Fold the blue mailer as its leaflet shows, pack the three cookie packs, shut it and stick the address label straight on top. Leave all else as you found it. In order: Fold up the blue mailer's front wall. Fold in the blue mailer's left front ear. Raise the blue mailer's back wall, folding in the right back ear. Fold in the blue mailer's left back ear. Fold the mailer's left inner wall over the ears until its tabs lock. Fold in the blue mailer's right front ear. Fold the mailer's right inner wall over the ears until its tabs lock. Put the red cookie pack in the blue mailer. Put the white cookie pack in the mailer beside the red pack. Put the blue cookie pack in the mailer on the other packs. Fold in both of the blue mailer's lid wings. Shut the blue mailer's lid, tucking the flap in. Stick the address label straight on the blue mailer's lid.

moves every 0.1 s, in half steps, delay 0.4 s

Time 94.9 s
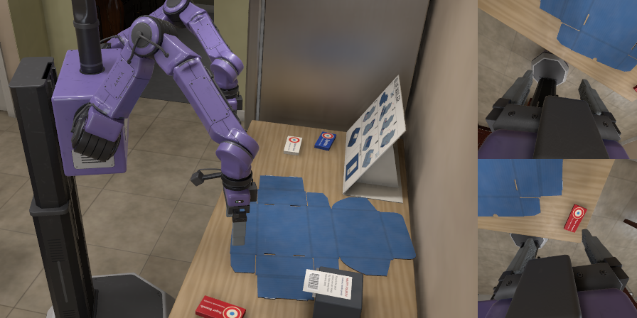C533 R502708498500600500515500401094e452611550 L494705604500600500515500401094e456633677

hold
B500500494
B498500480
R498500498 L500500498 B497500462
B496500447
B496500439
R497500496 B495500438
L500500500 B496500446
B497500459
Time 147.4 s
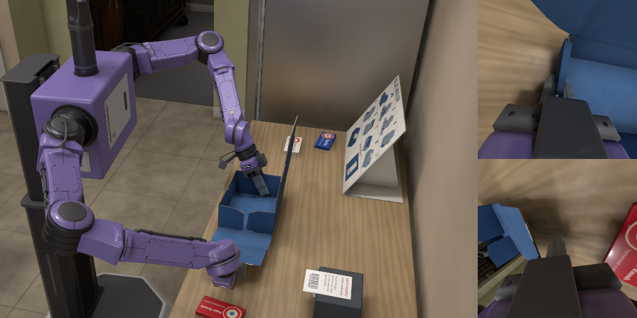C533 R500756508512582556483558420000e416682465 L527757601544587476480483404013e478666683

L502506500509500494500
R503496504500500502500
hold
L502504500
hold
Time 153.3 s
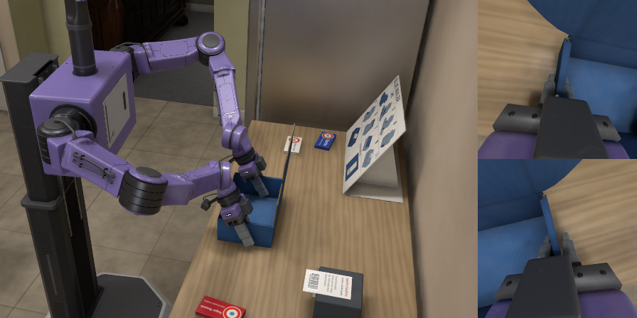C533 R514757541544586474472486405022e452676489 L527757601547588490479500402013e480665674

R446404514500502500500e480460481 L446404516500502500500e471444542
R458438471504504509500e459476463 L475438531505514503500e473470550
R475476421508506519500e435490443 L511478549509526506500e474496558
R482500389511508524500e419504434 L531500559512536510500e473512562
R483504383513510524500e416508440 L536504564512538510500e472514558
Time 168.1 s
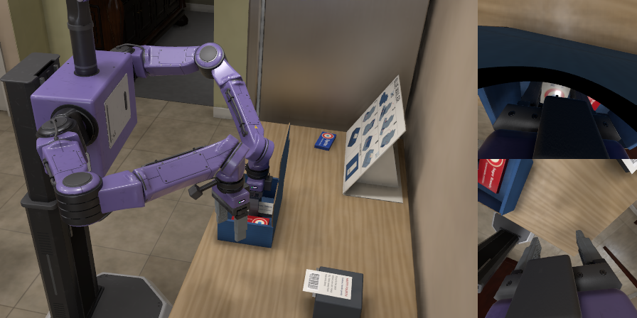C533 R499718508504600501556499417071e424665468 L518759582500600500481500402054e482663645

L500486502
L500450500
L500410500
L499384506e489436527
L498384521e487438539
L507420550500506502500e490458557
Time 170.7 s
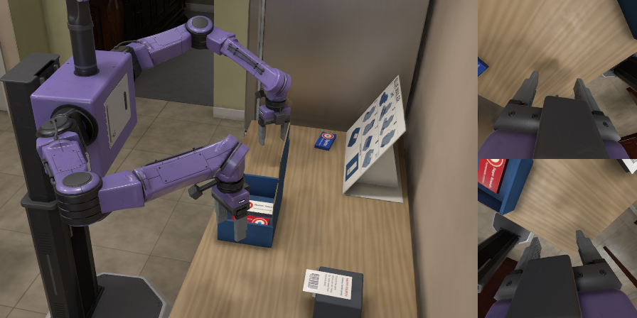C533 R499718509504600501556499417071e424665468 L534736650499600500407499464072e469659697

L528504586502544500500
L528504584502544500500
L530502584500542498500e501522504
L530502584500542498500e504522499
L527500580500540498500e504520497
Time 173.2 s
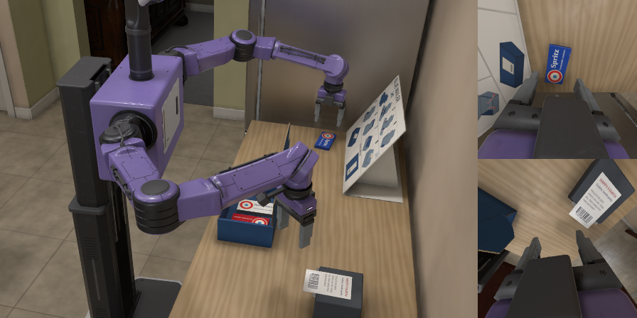C533 R538719504503600501556499417071e462665463 L588738689498600500408499538072e505669697

hold
hold
hold
hold
hold
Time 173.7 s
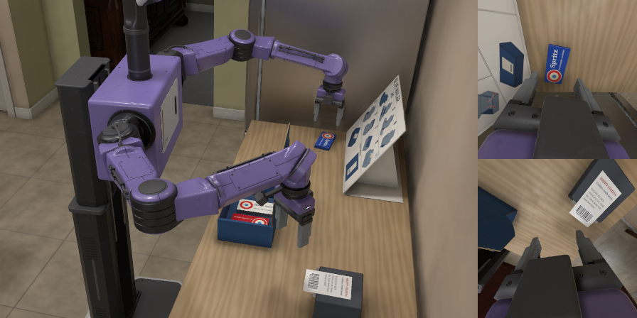C533 R537718504503600501556499417071e461665463 L587738688499600500408499538072e505669697

L502528502500500500512
L503552504
L503570506
L505570505500500498500
L503570504
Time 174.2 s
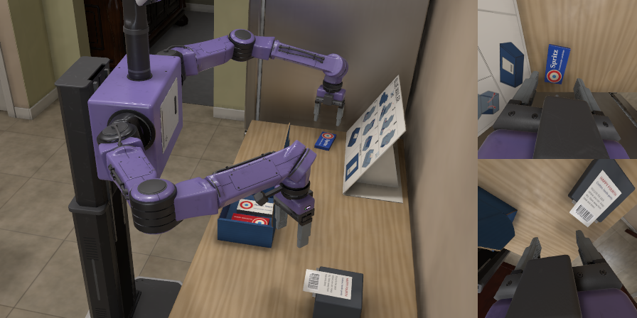C533 R537718504503600501556499417071e461665463 L587738688499600500408499538072e505669697

L500564500
L498550500
L500536500
L500520500
hold
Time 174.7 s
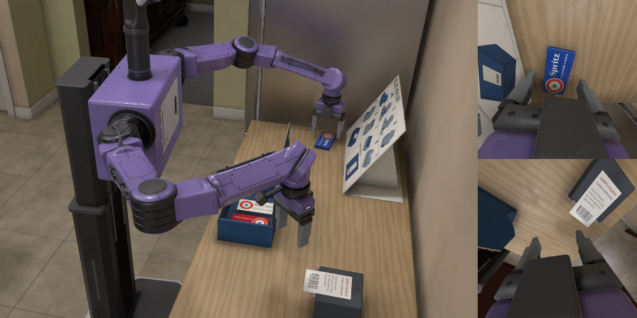C533 R537718504503600501556499417071e461665463 L587752689499600500408499538084e507675694

hold
hold
L500502502500500500461
hold
hold
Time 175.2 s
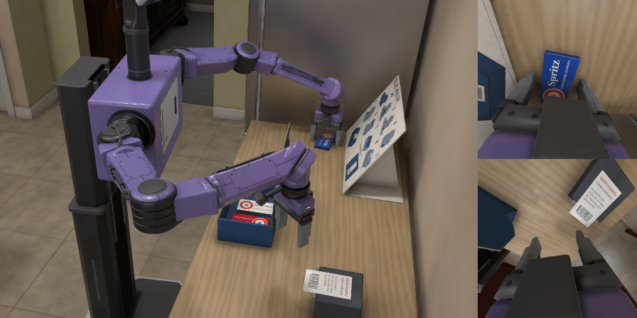C533 R537718504504600501556499417071e461665463 L587760689500600500408500538084e508678692

L500502500
L500490500
L500470500
L500440498500492500500e491474516
L497416494500476500500e488466523
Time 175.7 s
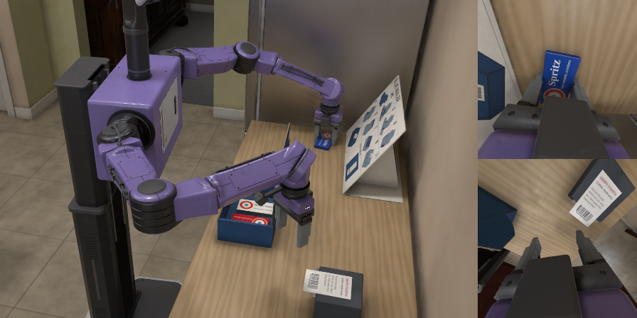C533 R537718504504600501556499417071e461665463 L587760689500600500408500538055e508678692

L482420479500462500500
L455448455500458500500
L433476435500456502500
L423486425498456502500
L420488421498456502500
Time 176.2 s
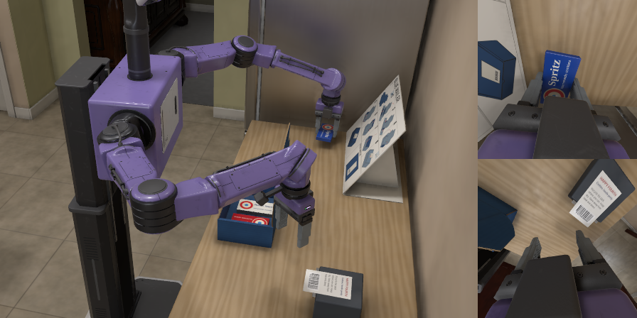C533 R537718504503600501556499417071e461665463 L587749689501600500404500529054e506674695

L420488421498456502500e467484529
L420490421498456502500e475490521
L421490423498456502500e479488516
L421490423500458502500e484486511
L420488421500458502500e489484506
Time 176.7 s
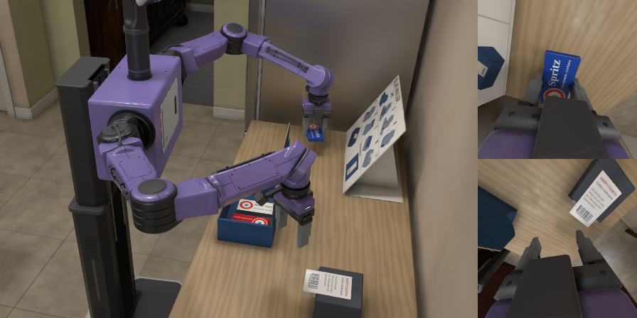C533 R537718504503600501556499417071e461665463 L571743673501600500400501494054e497666704

L420488421498456502500e496488501
L422488421498456502500
L424490420498456502500
L428490418500456502500
L430490415500456502500
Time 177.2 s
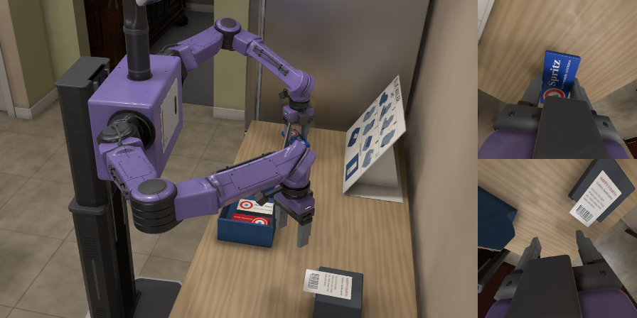C533 R537718504503600501556499417071e461665463 L553740655501600501409501460054e492662708

L431488415500458500500e527474469
L431488415498458500500
L431488415498456500500
L437490412498456500500
L445490409498456500500e542462427
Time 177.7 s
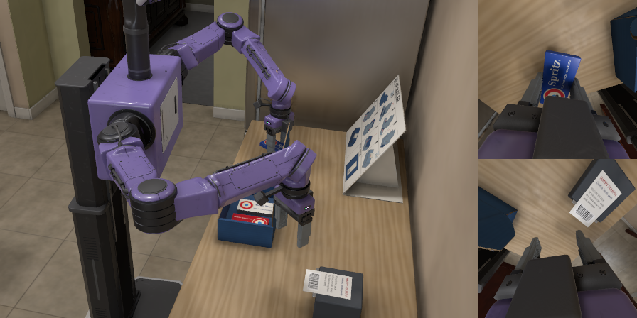C533 R537718504503600501556499417071e461665463 L536737636500600501429501429054e495657705

L458494402498458502500e545466414
L473496397498458502500e545470400
L486498391500464500500e543474390
L489498384498472500500e537486383
L490498378498484500500e532492384
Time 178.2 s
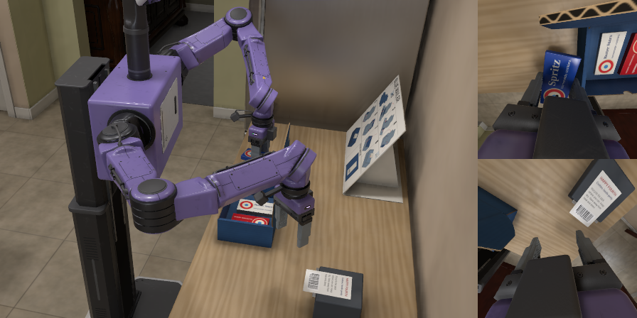C533 R537718504504600501556499417071e461665463 L521735615501600500459501409054e503648692

L489498376e523500384
L492516388e519514393
L496548411e518534409
L500578443e518550432
L501596473e518560456
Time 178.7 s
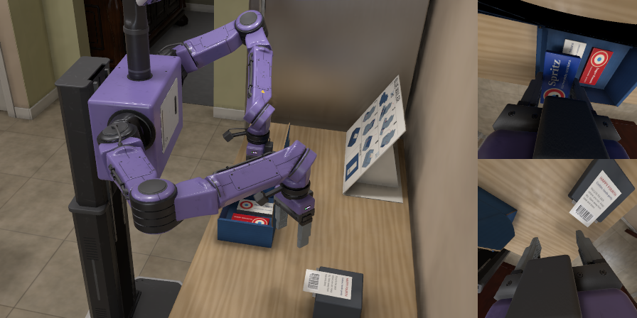C533 R537718504503600501556499417071e461665463 L517734588500600501481501402054e512643666

L501590492
L502564500
L502536502
L500514500
hold
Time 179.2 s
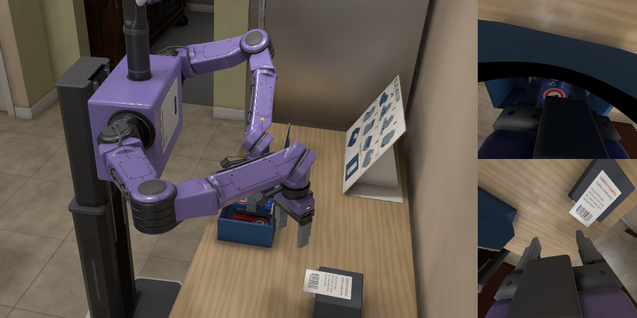C533 R537718504504600501556499417071e461665463 L516749573499600501481501402054e517651646

hold
hold
L500496500500500500518
L500486500
L500450500e495474515
L501412504e489452527
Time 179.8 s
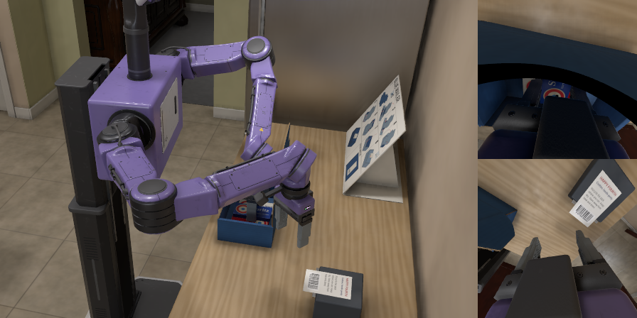C533 R537718504503600501556499417071e461665463 L516756573500600500481500402054e518656644

L501394518e483440542
L501400538e480444557
L509428570500506500500e483462583
L515454595500514500500e482480603
L521472612500522500500e478494614
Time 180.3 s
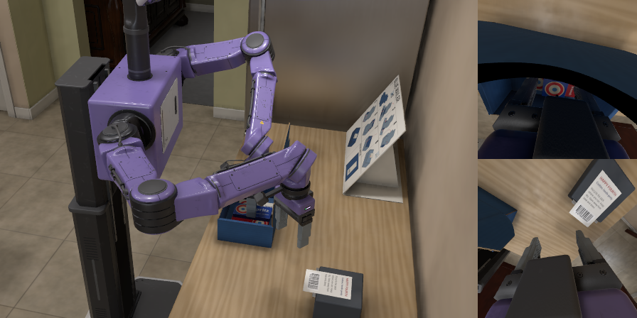C533 R537718504503600501556499417071e461665463 L516747573500600500481500402072e517651646

L523476616502526500500e471504617
L529476613502526500500e464512614
L534476610502528500500e457516610
L542476608502528500500e452520602
L548474605502528498500e450522591
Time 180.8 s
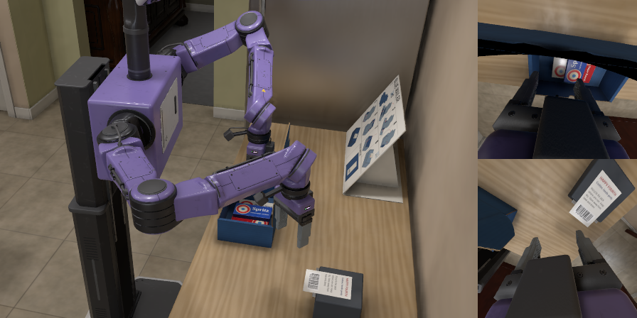C533 R537718504503600501556499417071e461665463 L519731589501600499473499404072e512643667

L564478594502528498500e460524568
L579480577502528498500e475524543
L595484562502528500500e492524522
L604486554502526500500
L609486549502526498500
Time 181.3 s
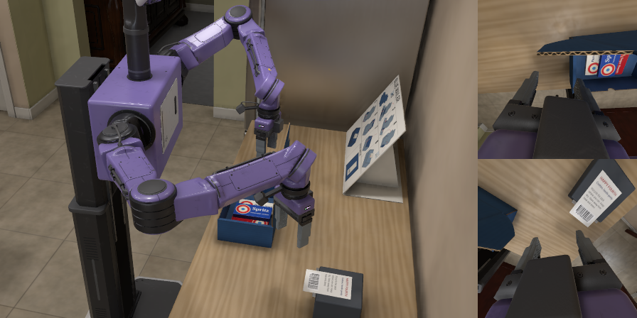C533 R537718504503600501556499417071e461666463 L527725615502600499453500412072e502647693

L609484549502528498500
L609484549500528498500
L602486546500526498500e523516480
L569492532499518496500
L531498515502508498500
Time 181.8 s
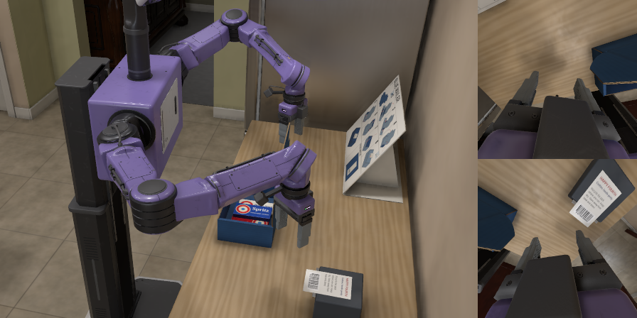C533 R537718504504600501556499417071e461666463 L549721630502600498434500425072e500652698

L507500503502502498500
hold
hold
B497500499
B487500497
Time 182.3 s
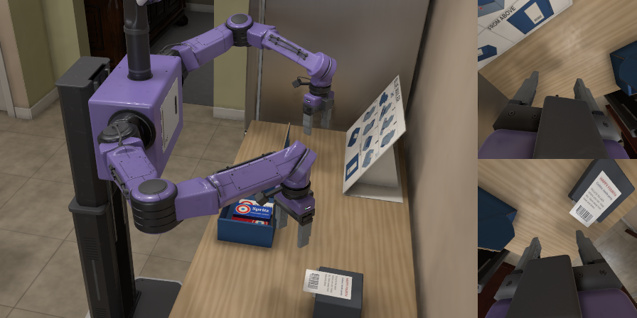C533 R537718504503600501556499417071e461665463 L568718638502600497422500437072e504654694

B472500493
B459500489
B449501486
B442501485
B440501485
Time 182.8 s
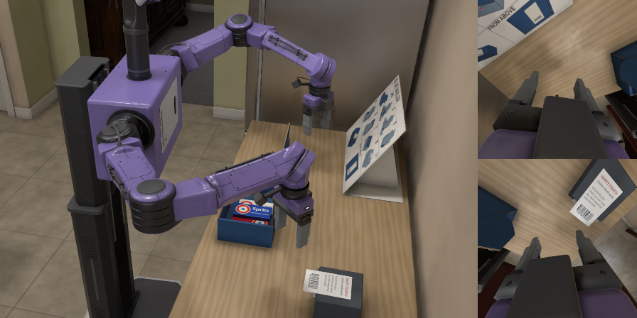C533 R535719504503600501556499417071e459665464 L567719638503600498422501437072e502654694

B442501486
B448501487
B457500490
B469500494
L506504501 B484500496
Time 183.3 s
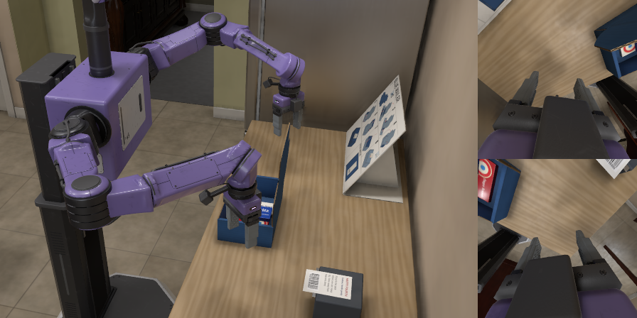C533 R502718502504600501551499414071e425665466 L541718635503600498419501441072e480654694

hold
hold
hold
hold
hold
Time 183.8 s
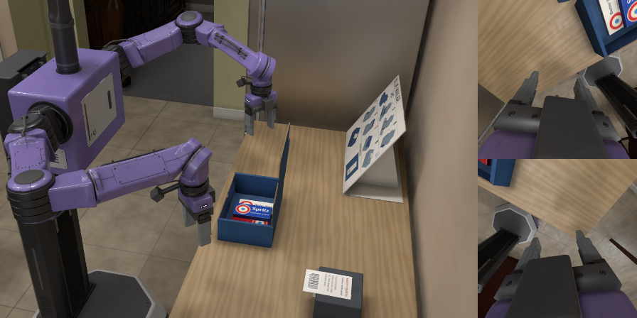C533 R478717503504600500548498413071e401665469 L522717634504600498417502444072e463654695

hold
hold
hold
Le502510502
Le503530508
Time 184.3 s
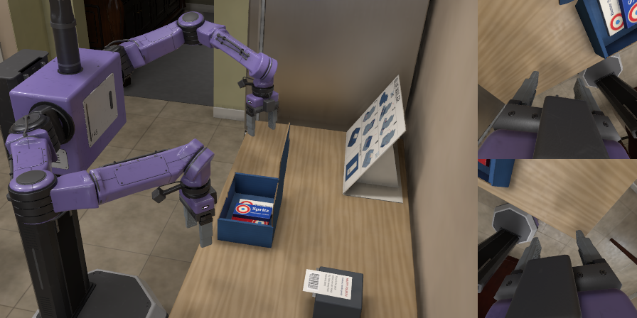C533 R479718503504600501548499413071e401665469 L523718634503600498417501444072e463654695

Le505538507
Le505544507
Le505544505
Le503544506
hold
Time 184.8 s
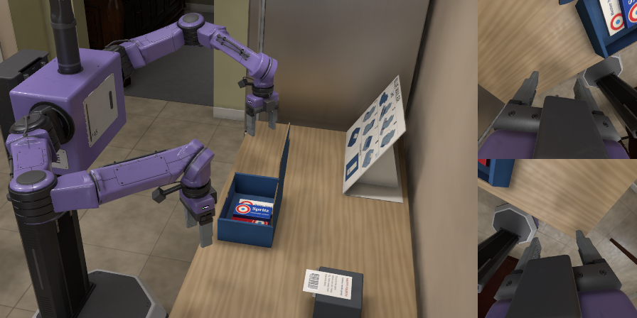C533 R480718503504600501548499413071e401665469 L523718634503600498417501444072e464656696

hold
hold
R536484518502492498514 L514480485496506499514
R572466538506482497500 L527460471489514496500
R595454550507478495500 L538446463487518496500e517494470
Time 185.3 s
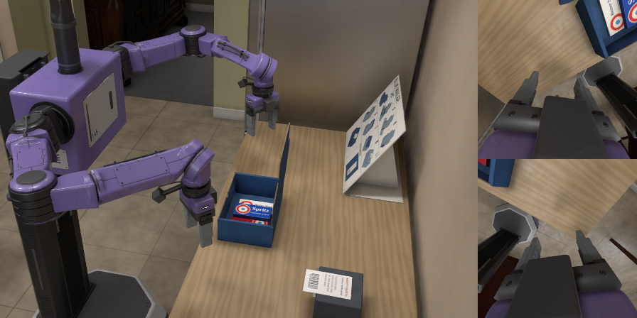C533 R480718503504600501548499413071e401665469 L523718634503600498417501444072e464666697

R599456551507478495500 L540448462487518496500
R597456551505476495500e583488556 L538448463487518494500
R595456552507476493500e580492560 L535450459487518494500
R593458552507476493500e577494567 L528470452487518494500
R590468557507478493500e570496571 L520494443485516495500
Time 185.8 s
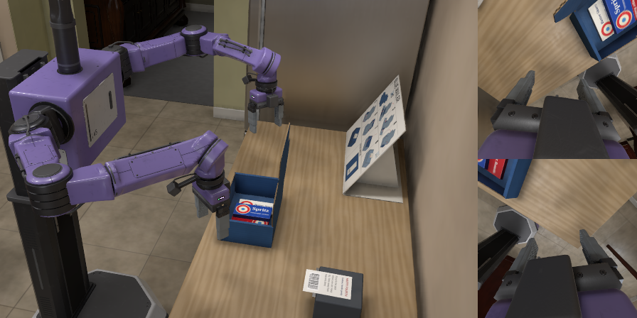C533 R490713508505600504556500417085e411663473 L527712630504600492413500450086e466665694

R578496571507478493500e568508571 L515516436485516495500
R560530581505478493500 L511530437487516494500
R536560563 L507550448491512496500
R518576533501494496500 L504568465
R508570513 L502566479
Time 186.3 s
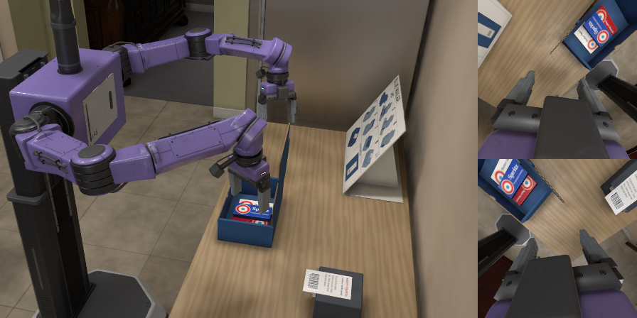C533 R513703520507599511571502429085e430660488 L534703619506598481407498464086e470664685

R503554506 L503550485e503526493
R501530504 L501528494
R500512502500500500500
hold
hold
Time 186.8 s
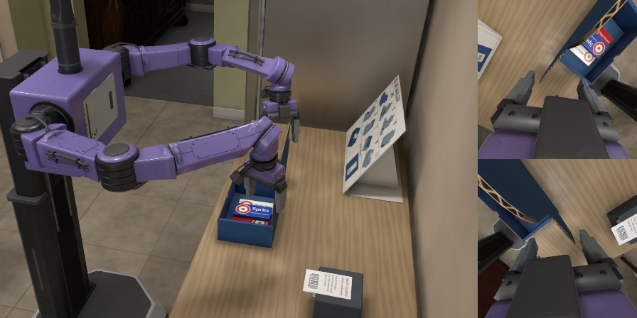C533 R522715532509599514578502437085e438666497 L536715608506596474404498471086e473670680

hold
R500500500500500500460 L500500498500500500460
R500500500500500500460 L500500500500500500460
R500498500500500500460 L500500500500500500460
R498498500500500500460 L500500500500500500460
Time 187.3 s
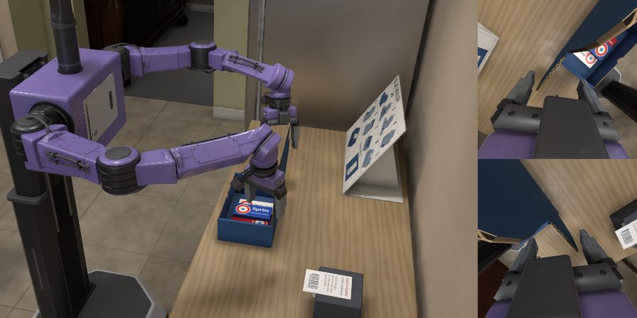C533 R522719533509599514578502437085e438668497 L536719607506596474404499471086e473672680

R498500500500500500465 L500500500500500500461
L500500500
R501502494
hold
hold
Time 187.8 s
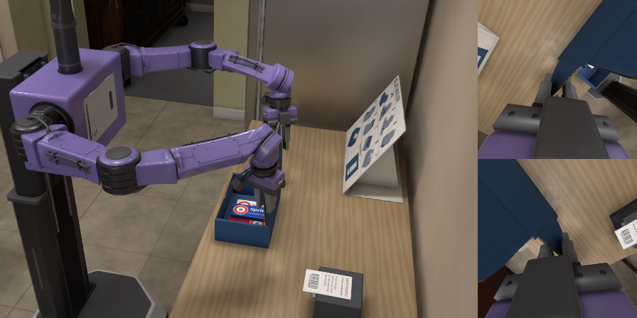C533 R522719533509599514578502437010e438668497 L537719607506596474404498471013e473672680

hold
R497502496500510498500e494504491 L499502504500488500500
R492502501500526498500 L492502501500474498500
R487502505500538498500 L486502501500462498500
R487504506500544498500 L485502497500456498500
R487504508498544498500e487490486 L485502497500456498500
R488504510498544498500e492492491 L485502495500456498500
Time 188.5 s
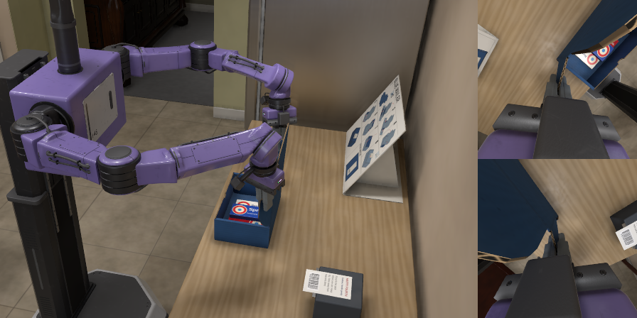C533 R522719534509599514577502437007e438668497 L536719606507596474404499471007e473672680

R488504512500544498500e497492494 L487502494500456500500
R490504514500544500500e498488498 L486502492500454500500e500490498
R491504516500542498500e498486498 L486502490500456498500e499492496
R489506516501542496500e495488497 L484504491499456494500
R487508519501542492500e495486497 L484506489497458492500
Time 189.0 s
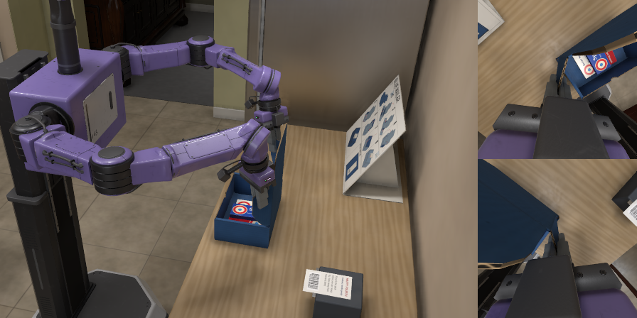C533 R519719536516598509553499415007e435665494 L532719605517596477418501442007e471669684

R487508519501540492500e495488497 L484506489494460491500
R489510518500540490500 L486506488494460491500
R489510520502540489500 L485508486494460491500
R489512520504538487500 L485508486492462489500
R489514520503536485500 L483510487492464487500
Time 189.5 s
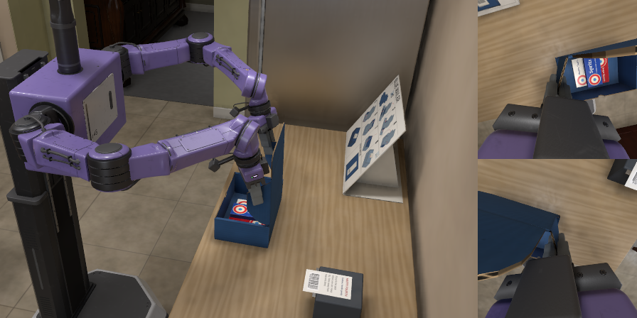C533 R516719540523597503521498402007e434662493 L528720602528594484444503417007e471667684

R487518519503532481500e495496495 L482514489491468483500
R483522517502526475500e492502489 L480518491490474477500e500506500
R480528514500518469500e489506484 L477522494491482471500e497514507
R477532510497508464500e486510480 L475526498492492465500e494522513
R477536506495502462500e486518480 L476530500493498463500
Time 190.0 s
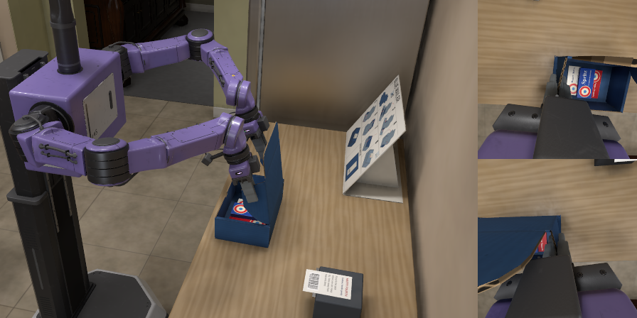C533 R514721544534594495488499401007e433658492 L525721600542590489474501403007e471664683

R477538506493498463500e491522485 L478532502493502461500
R480540504491496463500e496528491 L480534502495504460500
R482540501489494463500e499536492 L484534503499508462500
R484540499487490464500e499540492 L487534505501510461500
R486540499486488466500e502542498 L489534506503512461500
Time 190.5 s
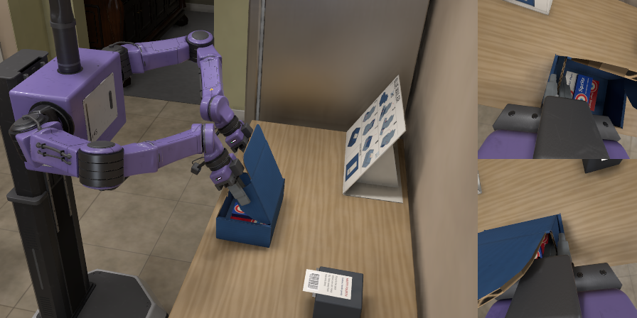C533 R510725546558581487474503403007e430660489 L520726599566575490488497401007e471667686

R490532500487490474500e502534498 L491528504504510469500
hold
R496510501 L498504498501502496500
R496506501498498500500 L500500498
hold
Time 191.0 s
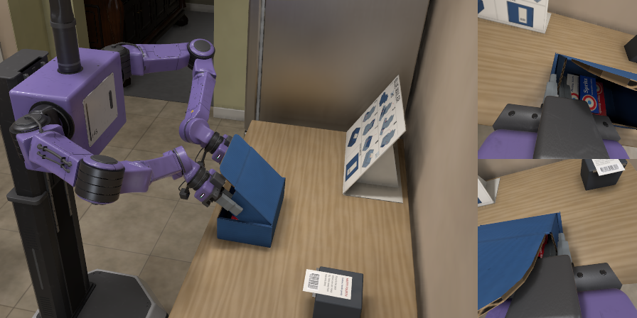C533 R506733546581557484480500402007e429667486 L516734600586548484482500402007e470676687

hold
R490506502498498502540
R477504506498498502540
R447498512498498500540
R422494520498498502535
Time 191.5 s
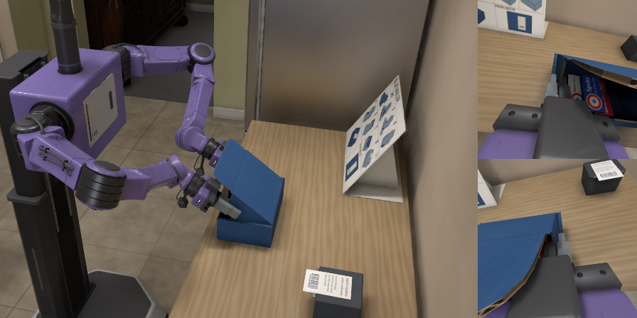C533 R505735546585551484482499402007e429670486 L515736601589541482479502402007e470679687

R429488535492490510500
R454480549483480517500
R474476558476474523500
R478474559474474525500e526462532
R475466551476474525500
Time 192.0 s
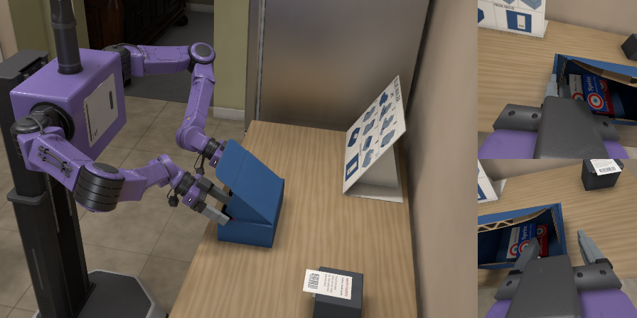C533 R496735549584552485483498401082e428671485 L516736601589543482479502402007e470678687

R470458544476472525500
R466454539476472525500
R466452537476472527500
R465452533476474527500
R466450527476474525500e495454515
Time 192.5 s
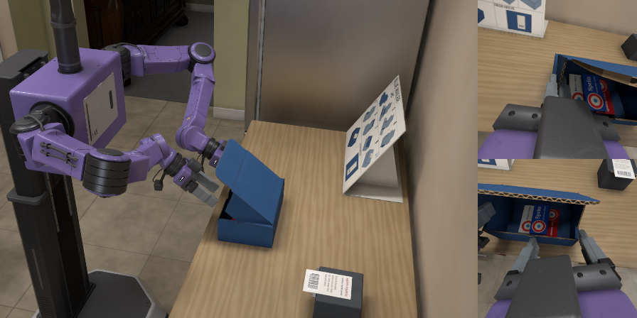C533 R488730561577564490503480402082e432663490 L516736601589543482479502402007e470678687

R466446523478474524500e492460512
R470444516478472524500e488462510
R490448510476472527500e494468511
R515454505476474525500e501480514
R553452502483482517500e507492517
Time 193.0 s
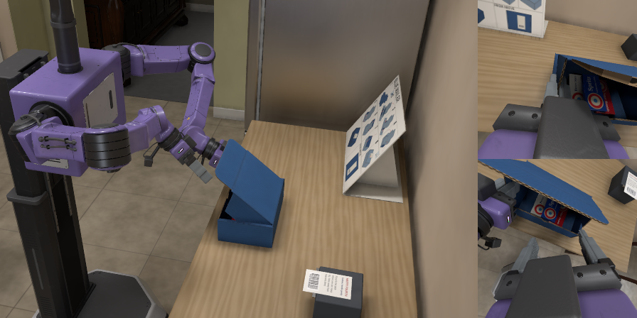C533 R480718569564576492531465411082e433650495 L516736601589542482479502402007e470678687

R584448501492492510500e511498518
R603446505e519502527
R602452512500500500500e525504534
R569470510
R531488504
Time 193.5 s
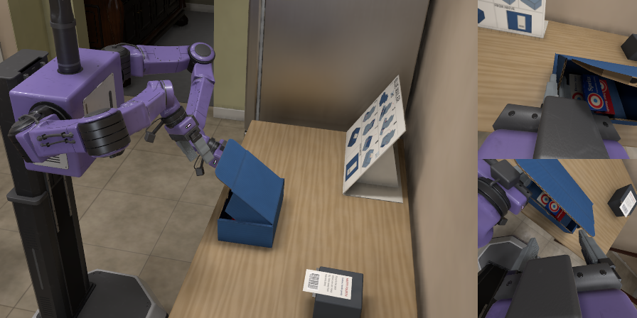C533 R480706572550586490556459428082e432644498 L515736601589542482479502402007e470679687

hold
hold
hold
R509512494500498500500
R517524491
